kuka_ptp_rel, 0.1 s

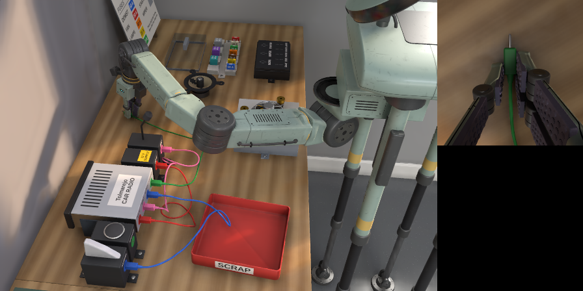R joints -34 102 83 81 83 85 -18, 845 -111 23, 20 -12 -97, -51 -86 0, 12. Torso joints 549. Base. Camera 418 1075 960, 9 -74 -66, -99 -12 0

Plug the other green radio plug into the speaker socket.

PTP_REL {A1 -0.61, A2 1.39, A3 -1.10, A4 0.31, A5 -0.85, A6 0.86, A7 0.01}
GRIP(0.0)
